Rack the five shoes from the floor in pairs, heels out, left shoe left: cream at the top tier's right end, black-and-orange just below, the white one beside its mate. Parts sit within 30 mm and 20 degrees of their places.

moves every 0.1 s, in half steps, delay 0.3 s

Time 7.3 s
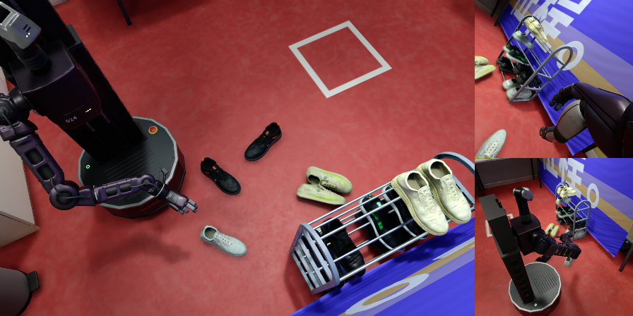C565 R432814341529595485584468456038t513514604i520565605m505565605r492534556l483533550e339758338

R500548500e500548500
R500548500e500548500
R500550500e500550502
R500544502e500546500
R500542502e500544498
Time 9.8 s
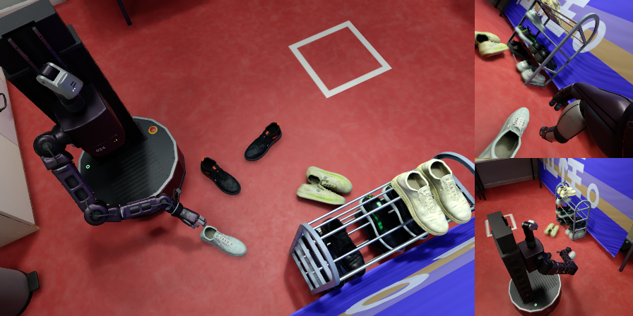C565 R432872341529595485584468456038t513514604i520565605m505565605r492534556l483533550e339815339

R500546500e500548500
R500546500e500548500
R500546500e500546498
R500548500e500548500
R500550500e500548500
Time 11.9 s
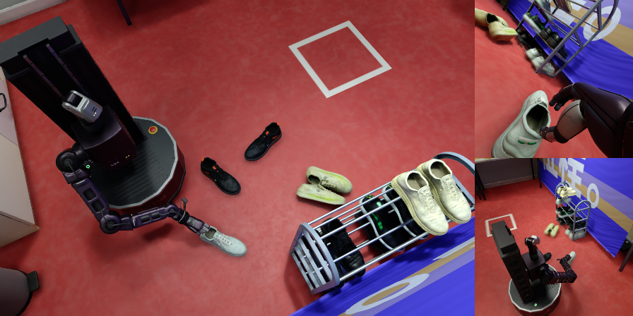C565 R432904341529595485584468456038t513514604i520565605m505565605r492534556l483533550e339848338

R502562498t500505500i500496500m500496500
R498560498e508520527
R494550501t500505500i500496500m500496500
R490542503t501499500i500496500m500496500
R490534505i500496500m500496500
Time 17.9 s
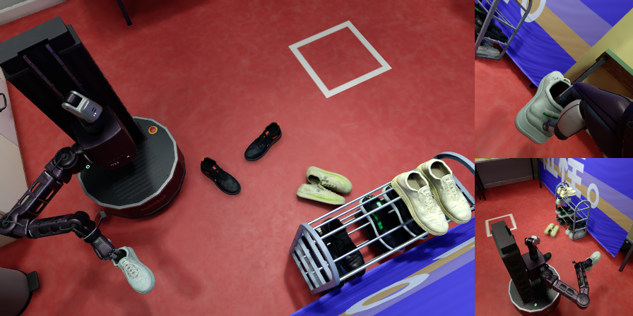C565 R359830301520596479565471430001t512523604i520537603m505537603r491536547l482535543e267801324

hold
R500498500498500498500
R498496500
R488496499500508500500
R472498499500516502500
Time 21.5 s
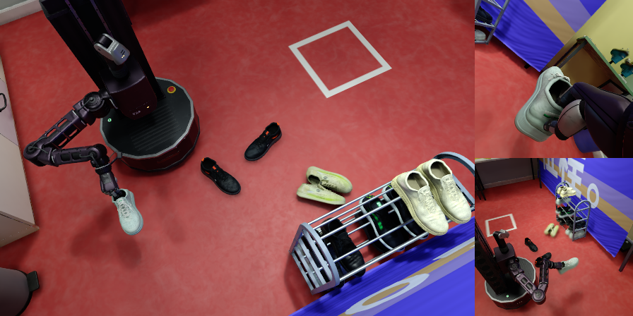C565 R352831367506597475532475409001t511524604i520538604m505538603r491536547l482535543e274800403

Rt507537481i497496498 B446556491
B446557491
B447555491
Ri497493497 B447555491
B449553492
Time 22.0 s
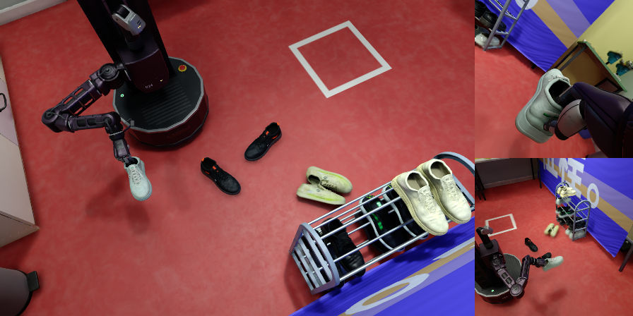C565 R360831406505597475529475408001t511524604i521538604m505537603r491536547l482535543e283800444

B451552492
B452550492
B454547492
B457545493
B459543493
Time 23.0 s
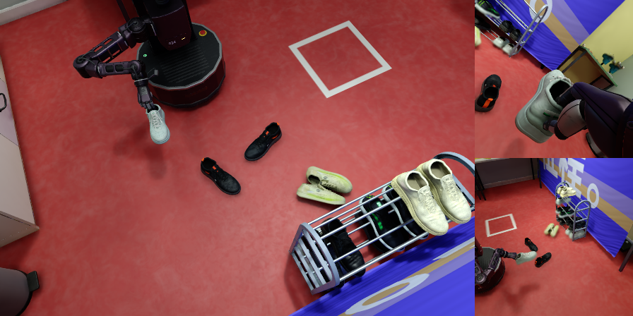C565 R377831473503597475524475406002t512524604i521539604m505537603r491536547l482535543e302800516

B480521496
B484517497
B488513498
B491509499
hold
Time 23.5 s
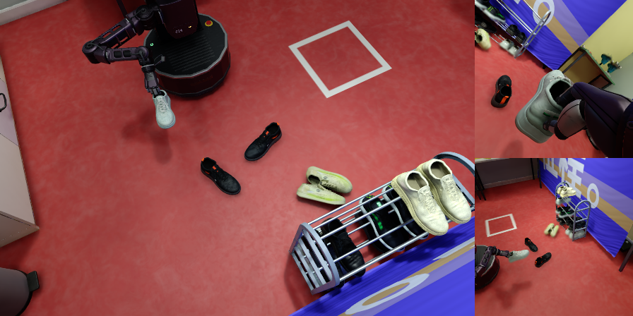C565 R383831491503597475522475406002t512524604i521539604m505537603r491536547l482535543e309800536

Rt507537480i496492496m497480482 B500502500
B503504499
B506509498
B509513498
B512517498
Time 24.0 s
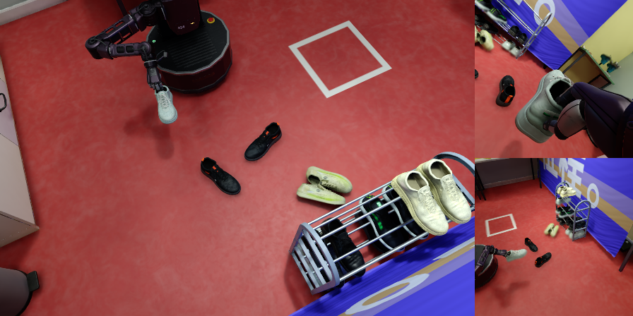C565 R385831496503597475522475406001t512524604i520539604m505537603r491536547l482535543e311800541

B514521497
B516525496
B519529496
B522533496
B525536495
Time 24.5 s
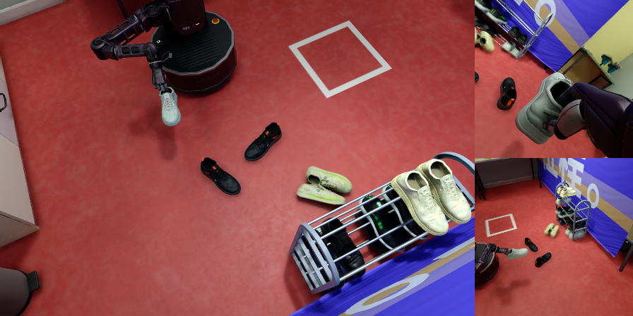C565 R392831495503597475521475406001t513524604i519539604m505538603r491536547l482535543e319800540

B527540494
B529542493
B532546493
Rt505536481i498491496m497479481 B534549493
B536552493
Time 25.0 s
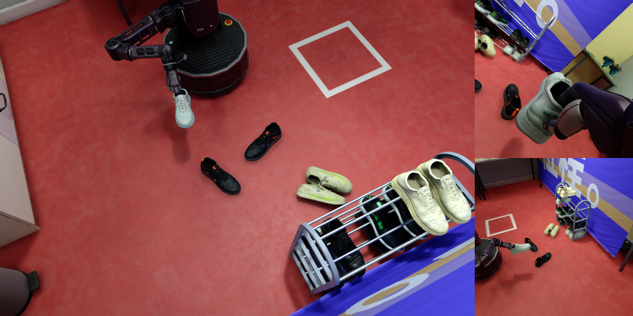C565 R410831491502597475519475405001t513524604i519539604m505538603r491536547l482535543e338800537

B537554492
Ri497493497 B539556492
B540558492
B541560491
Ri497489495 B543563490
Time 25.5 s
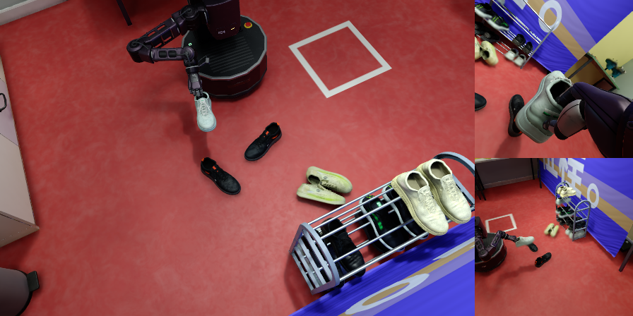C565 R437831484502597475517475405001t513524604i520538604m505538603r491536547l482535543e366800532

B544564491
B544563491
Ri498488494 B544564491
B544565490
Rt505537481i499490495 B544565491
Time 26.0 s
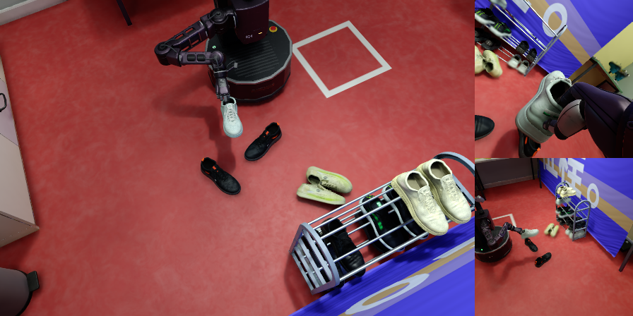C565 R470831474501597475514475404002t512524604i517539605m505538603r491536546l482535543e400800525

Ri498495498 B545565490
B545564491
Ri498492496 B544564491
Ri497488494 B544564491
B543563490
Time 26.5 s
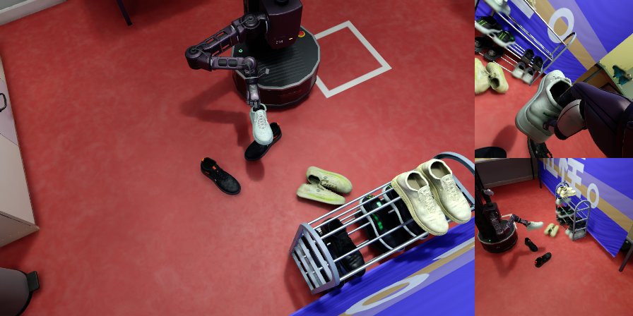C565 R505831463500597475511475404001t512524604i518538604m505538603r491536547l482535543e437800516

B542561491
Ri498495498 B541560491
Ri498497499 B540558492
Ri498495498 B538555492
Ri497489495 B536553492
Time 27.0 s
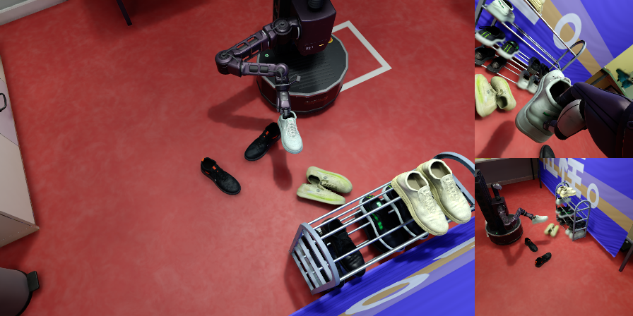C565 R538831452499597475507475404001t512524604i520537604m505538603r491536547l482535543e471800507

B534550493
Ri497491496 B532547493
Ri498490495 B530544494
B528541494
Ri497494497 B526538494
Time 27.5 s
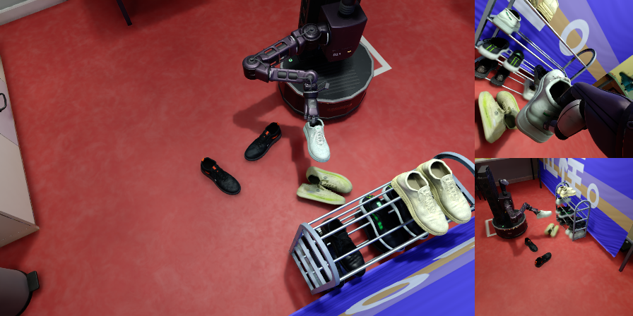C565 R566831440498597475504475403002t512524604i518539604m505538603r491536547l482535543e502800498

Ri498498499 B524534495
B521530496
Ri497492497 B518526496
B515523496
B513519497
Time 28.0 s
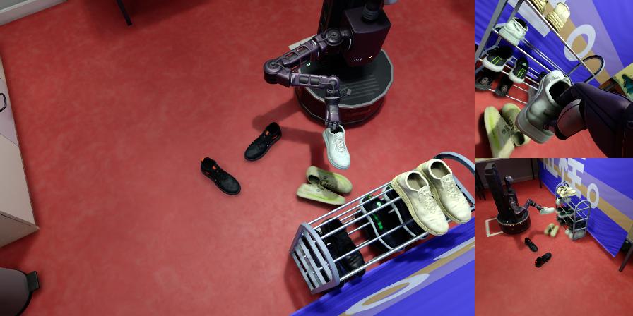C565 R587831432498597475502475403001t512524604i519539604m505538603r491536547l482535543e523800490

Ri498489495 B510515498
B507510499
B504506499
hold
Ri498492496 B501500500
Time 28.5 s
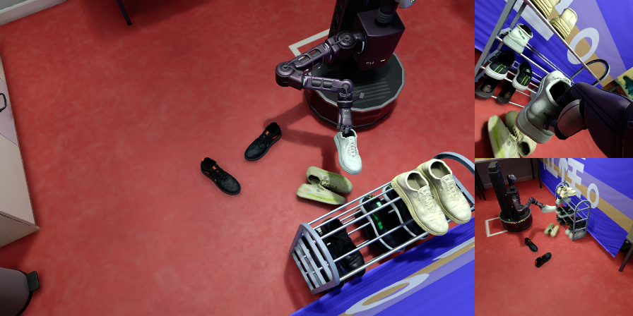C565 R598831427498597475501475403002t512524604i518539605m505538603r491536547l482535543e535800486

B502500500
hold
Ri499491495
hold
hold
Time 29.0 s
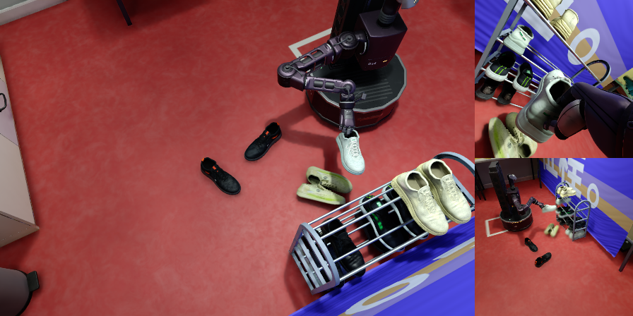C565 R599831426498597475501475403001t512524604i517538604m505538603r491536547l482535543e537800485

R504498480496496500500i499494498
R510500457496492500500
R518502430496486500500
R524500413498484500500
R533498403500484502500
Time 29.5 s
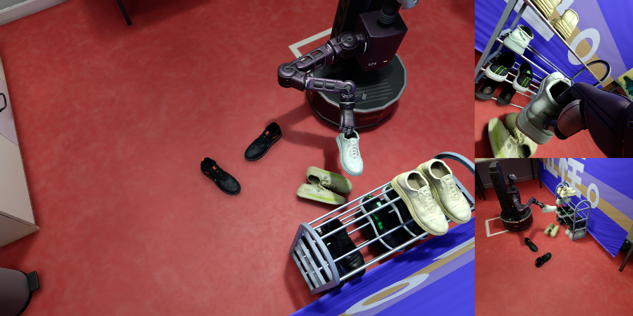C565 R600831425498597474502474403001t512524604i520538604m505537603r491536547l482535543e537800485

R541494400502484502500
R547492401502484502500
R547492401504486502500e558496435
R547492401504486502500e566490434
R549492399504486502500
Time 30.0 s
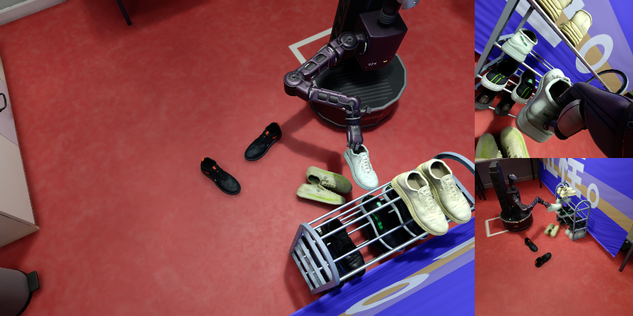C565 R606832405500597476513476404001t512524604i521539604m505538603r491536547l482535543e545802473

R548492403504486502500
R546494408502488500500
R543494416500488500500
R539496424498488500500
R538496430500490500500
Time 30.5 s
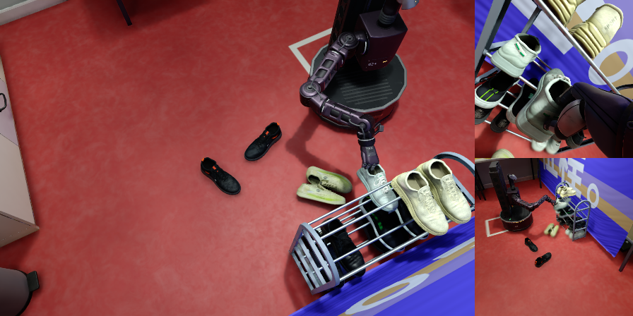C565 R617831382501598482525482405001t512524604i521539604m505538603r491536547l482535543e561801458

R534498437500492500500
R526500452504494502500t507537480i496493497
R517500466506496503500
R511498483
R507498493500500502500
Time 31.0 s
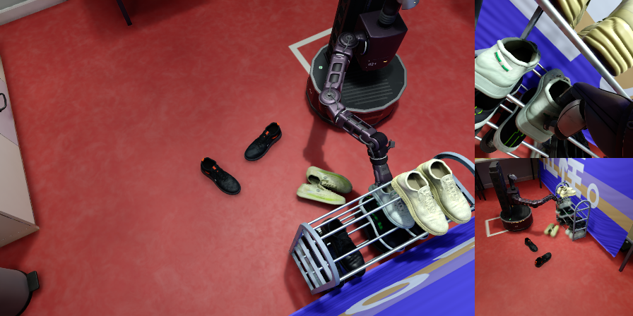C565 R626832364502599485533485407001t512524604i521539604m505538603r491536547l482535543e580800448

hold
hold
hold
Rt503521493i498497498m498488491
R500496500500500500500t499500500i500499500m500499500
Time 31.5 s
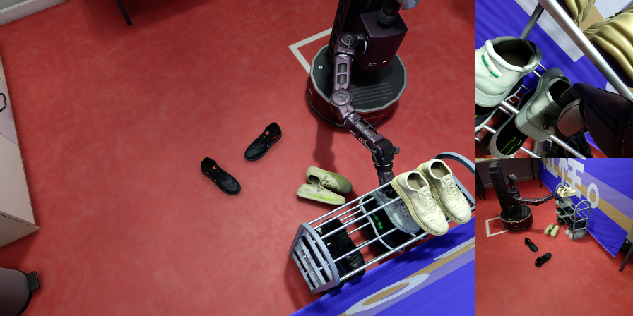C565 R628832360500599489535490407001t512524604i521538604m505538603r491536547l482535543e590799445

Rt500498500i500502501m500502500
R500494502t500497499i501504501m500504500
R500494502t501494499i500512501m501515500r500500501l500500501
R500494502496500498500t502484500i500527499m500522501r501497503l501498502
R500494500492500497500t502485500i500526499m500522502r500498505l500498504
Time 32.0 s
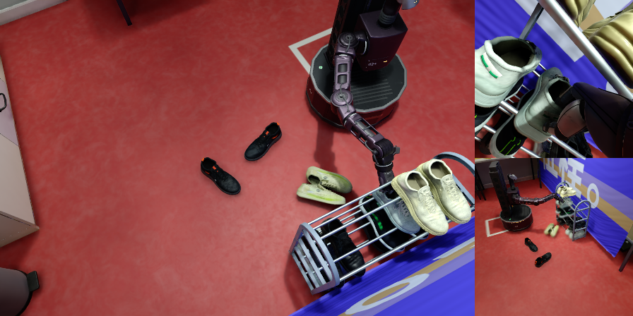C565 R628832360500599490535491407006t511521604i521539605m505539604r491536547l482535543e590799445

R498494502485500493500t501494501i499516499r500499503l500499503
R498492504481500492500t500505500r500500502l500500502
R501490506479500490500r500501503l500501503
R501492506479500490500e459510514
R499492506479500490500r500501503l500500501
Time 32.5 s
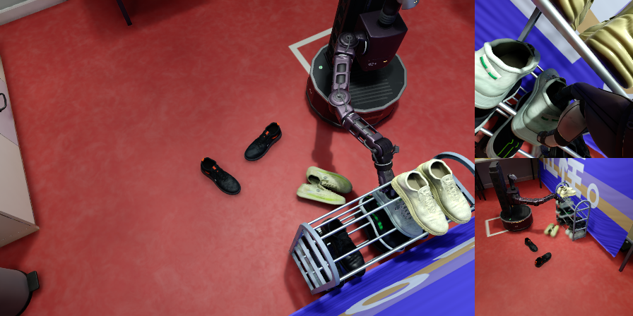C565 R628831360502599485535485407046t513506604i521566605m505563605r492534551l482533546e587799446

R495488509477500490500r500500502l500500501
R493484515473500488500
R492476521471500487500l501500501
R489476531471500487500r500499501
R479476552479500490500
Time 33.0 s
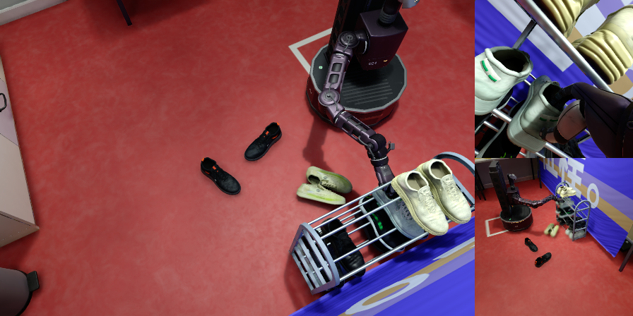C565 R628829360509594468533467411040t512513604i520565605m505565605r492535554l481534549e577802449

R467480575l500499500
R460494590500502498500e422500553
R460518590504504502500l500499501e432502552
R463556582506508501500e441516554
R468584571508510501500
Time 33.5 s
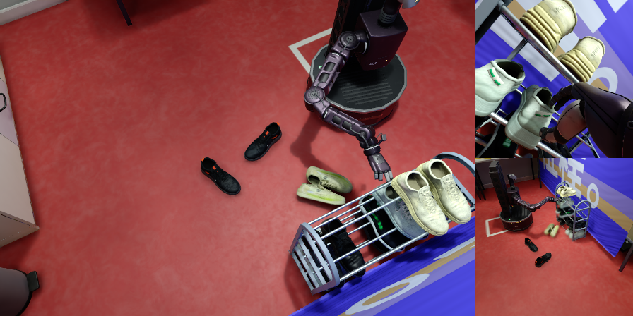C565 R624823369517585451529448420040t512513604i520565605m505565605r492534556l482534550e563807457

R471604563510512501500
R473608561510514501500
R473610561508514503500
R475610558508514503500
R475608558508514501500
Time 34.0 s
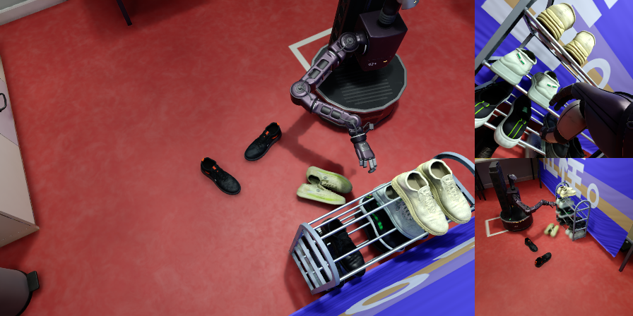C565 R616837387514587453524451416040t512513604i520565605m505565605r492533556l482533550e550812469

R475610558508514501500e489532531
R473608559508514501500
R473610559508514501500
R475608558508514501500
R475608558506512501500
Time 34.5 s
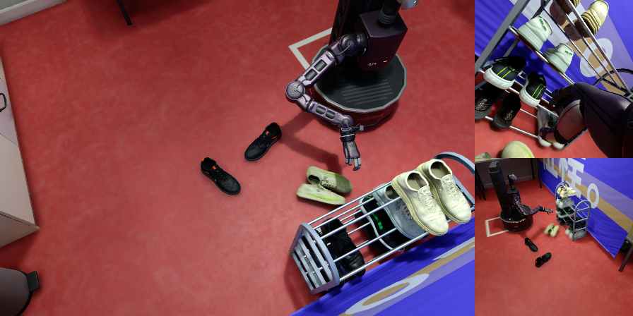C565 R609863402508590458514457411040t512513604i520565605m505565605r492533556l482533550e546821477

R477602554506512501500
R476596550506512501500e506534520
R484576542506510501500
R487556529504508502500
R493528517
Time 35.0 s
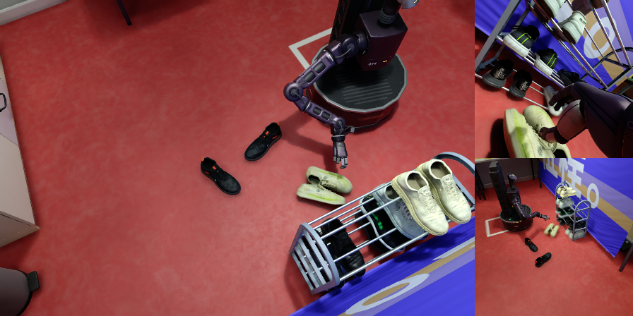C565 R602888415503593462505462407040t512513604i520565605m505565605r492533556l482533550e545830484

R497512506
hold
hold
hold
B500500497
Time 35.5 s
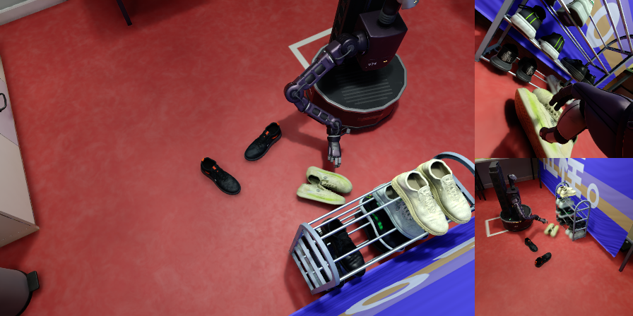C565 R600900422500594465500465406040t512513604i520565605m505565605r492533556l482533550e546835487

B500501490
B499501478
B499502465
B499502453
B499503443
B498504435
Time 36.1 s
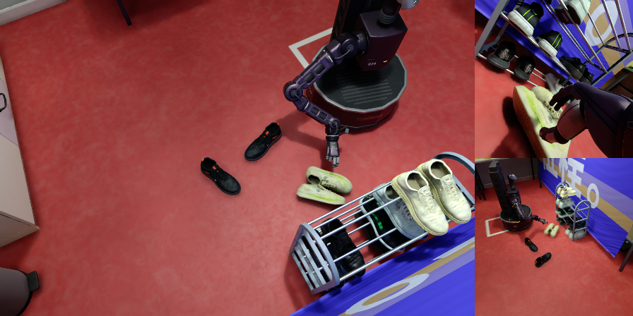C565 R596900423499594465497465406040t512513604i520565605m505565605r492533556l482533550e545835489

B498504428
B498505423
B498505419
B498505419
B498504419
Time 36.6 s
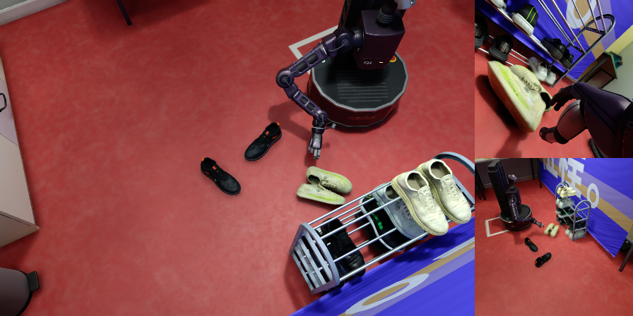C565 R574900436492594466478465409040t512513604i520565605m505565605r492533556l482533550e537835512

B498504419
B498504426
B498504432
B498504438
B499503447
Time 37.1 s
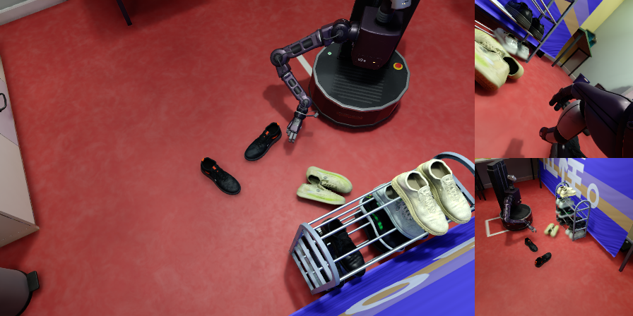C565 R547900462483594470453465419040t512513604i520565605m505565605r492533556l482533550e534835545

B499502458
B499502469
B499501482
hold
B499500499
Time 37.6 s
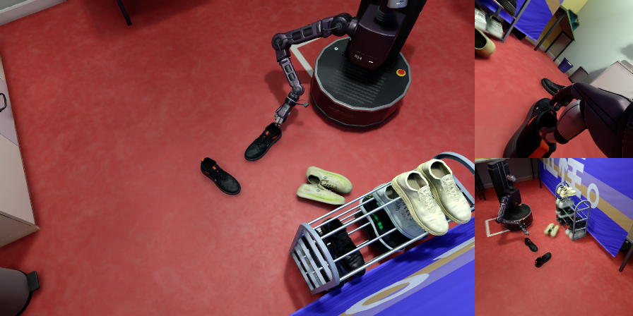C565 R533900484477594474437465431040t512513604i520565605m505565605r492533556l482533550e538835568

hold
hold
hold
R494520503500502500500
R488540505500504500500
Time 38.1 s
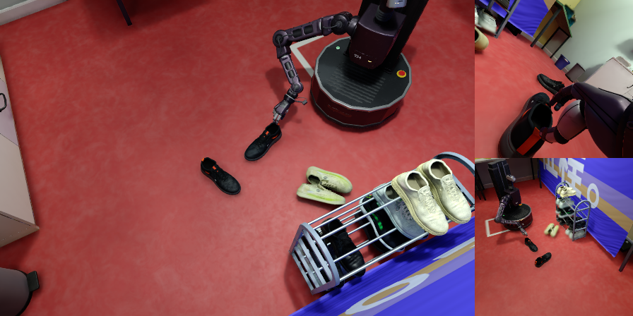C565 R532900488476594475435465433040t512513604i520565605m505565605r492533556l482533550e539835572

R488560505
R492564503t500505501i500495501m500495500
R500560502
R504548504m500495500
R505540506t500505500i500493500m500495500
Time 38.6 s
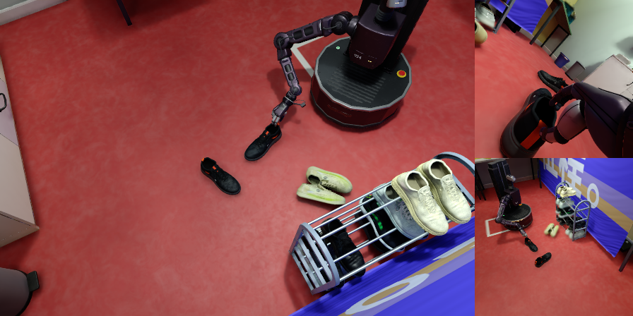C565 R530908489476594475433465434039t512513604i520565605m505565605r492533556l482533550e541838571

R505536506t500505500i500493500m500495500
R504522504t500505500i500493500m500495500
Rt500505500i499493500m500495500
Rt500505500i499493500m500495500
R500500500t500500499i500493500m500495500
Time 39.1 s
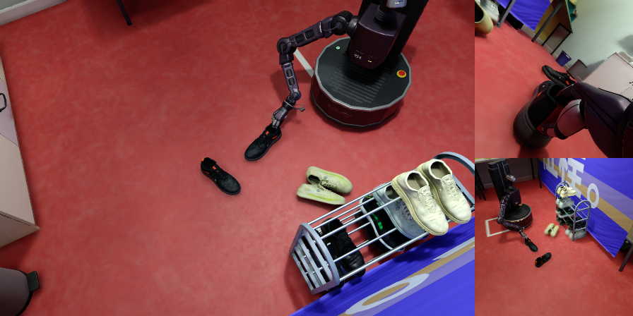C565 R531919490476594475433465434023t513521605i520556606m505556605r492533556l482533550e545844569

Ri500498499m500495500
Rm500495500
Rt500501500m500495500
Rm500494500
Ri500499500m500498500
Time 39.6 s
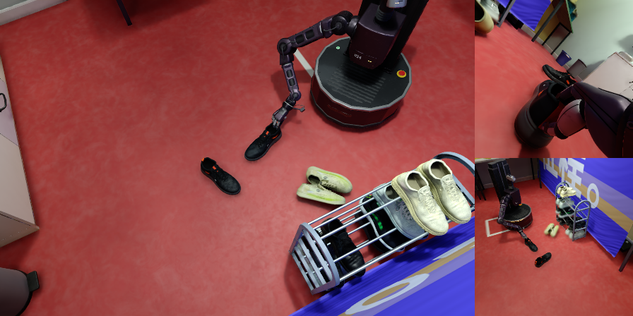C565 R531919490476594475433465434016t513521604i520550606m505549605r492533556l482533550e545845569

Rt501512497i499494498m500496497r500500498l500500499
Rt501519494i498491496m499494495l501500498
Rt501520493i498491496m499493495r500500497
Rt502521492i499492497m499491495l501500498
Rt502524490i499492497m500489493r500500497l501500498
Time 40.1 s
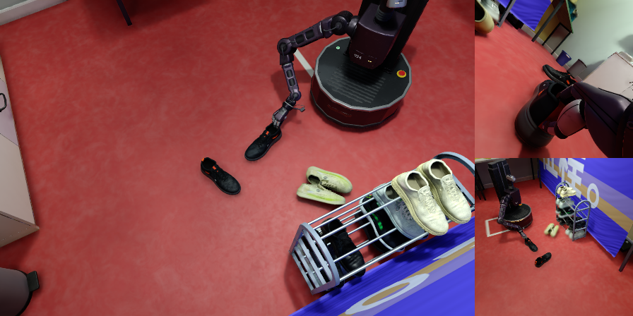C565 R531920490476594475433465434010t513524604i520548605m505544605r492533555l482533550e545845569

hold
R500486500t503526489i498489496m501487492r500500498l500500498e492490499
R500464500t504529487i498488496m503485492r500500498l500500498
R500436500t504532484i498487495m503484490r500500498
R500414498498502504500t505534483i498485494r500500498l500500498
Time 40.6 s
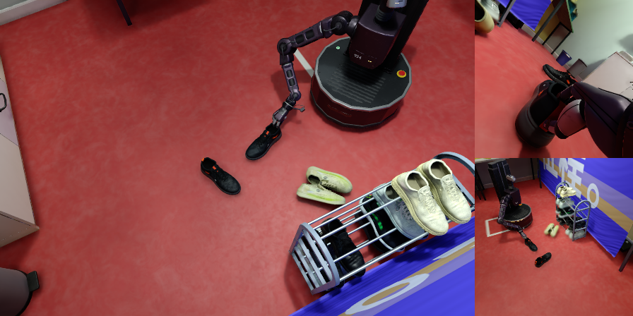C565 R531920490476594476433466434006t512526604i519546604m501544604r492534552l483533547e545845569

R500400498i498487494r500500498
R502394498496500504500m499484489l500501499
R506394495496494502500
R511394489496488502500t507534482r499501499l500501499e478444518
R520396480496480504500e479446512
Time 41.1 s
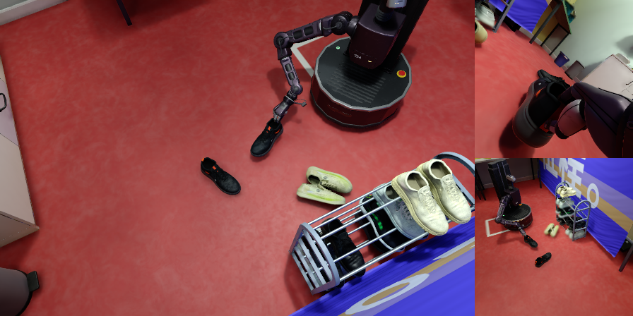C565 R531903490475594476433466434005t510526604i515544603m504543605r492533549l482533544e541838572

R530394471494470505500
R537394465492464505500
R539392462492460503500t505534483r500501499l500501499
R541396462492460503500
R541394460492458503500
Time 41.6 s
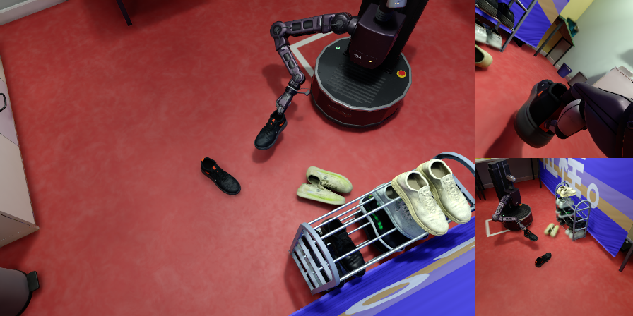C565 R535879486478593471444464426004t511526603i515543603m505542604r491534548l482534543e536825576

R543396460492458503500
R541396460492458503500
R541396460492458503500
R540394458490458503500
R541398460492460503500e488464473
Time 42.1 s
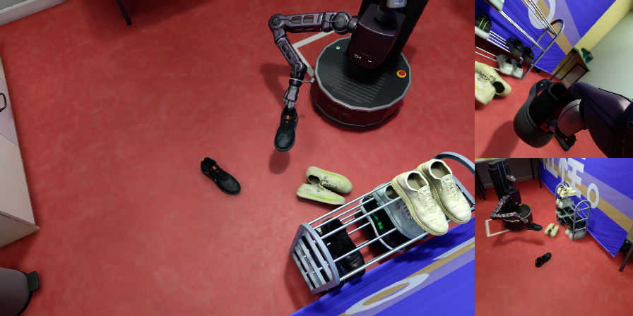C565 R545855477488592462471460413004t511526603i515543603m505543604r491535547l482535543e533815577

R537404465492462503500e489462471
R532418471492468501500e492466475
R524436476494476501500
R517458484494484501500t506534482m499484488r500501500
R509478493496492500500
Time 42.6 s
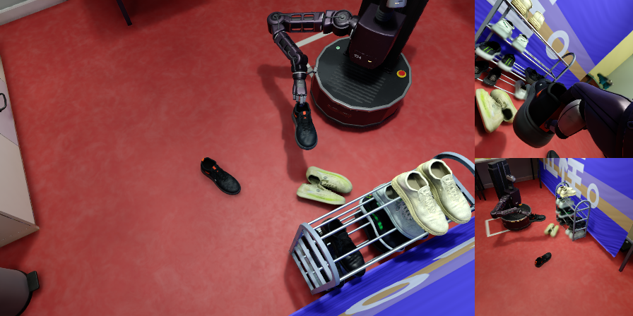C565 R555832468500590457501457410004t510526603i515543603m505543604r491535547l482535543e530807571

hold
hold
hold
R500496500496500498500
hold
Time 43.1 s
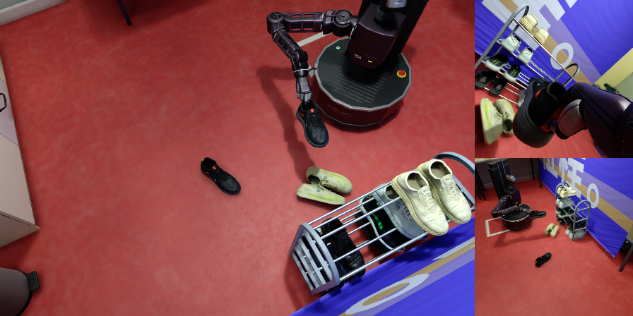C565 R558826465504590456510456411004t509527603i515543603m504543604r492536547l482535542e529803567

B507503500
R500498500496500500500 B519508499
B533513498
B545518498
B554521498
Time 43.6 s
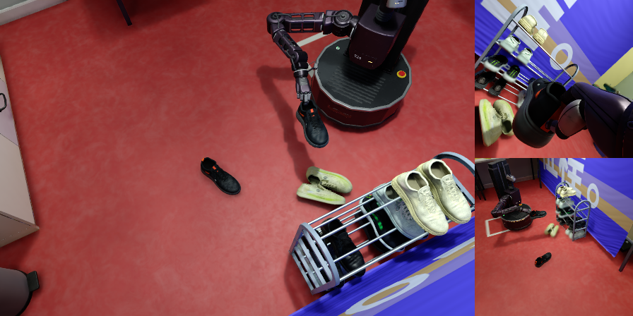C565 R557825464504589455510455411004t509527603i515543603m504543604r492536547l482535542e529803567

B558523498
B559523497
B555522497
B548519498
B538515499
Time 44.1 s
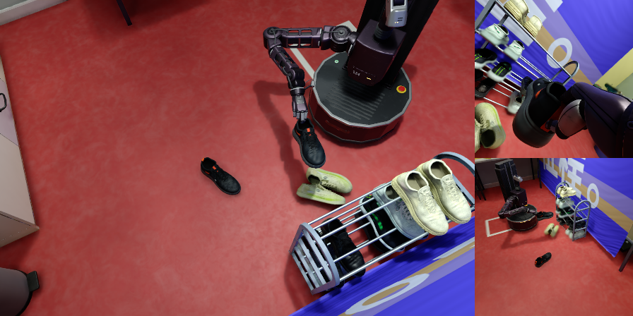C565 R551826437504589455509455411004t509527603i515543603m504543604r492536547l482535542e524803543

B526510499
B511505499
B503501500
hold
B501500500
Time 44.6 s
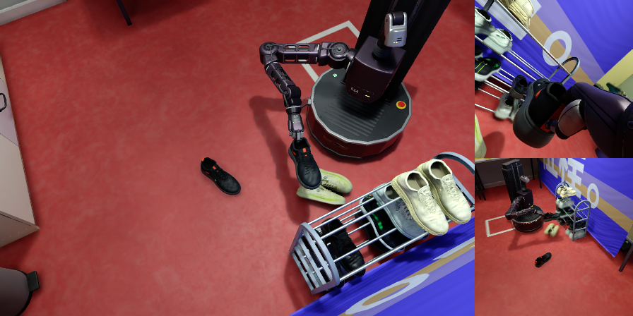C565 R545826417504589455509455411004t509527603i515543603m504543604r492536547l482535542e518803520

hold
R502496500
hold
hold
hold
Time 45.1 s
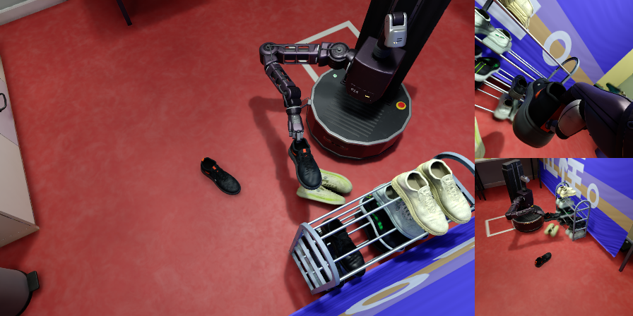C565 R545826416503589455509455411004t509527603i515543603m504543604r492536547l482535542e518803519

R514498481496492498500t509534482m499482488
R528500459496484498500
R546500432496474496500
R555500417496470496500
R558500402496472496500
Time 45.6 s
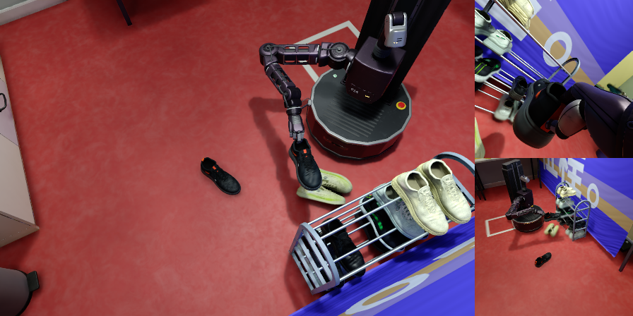C565 R547826415505589455511454412004t510527603i515543603m505543604r492536547l482535542e518804518

R553500399496480498500
R549500393
R547500393496496500500
R545500392496498500500e534498390
R543498394496498500500e543496392
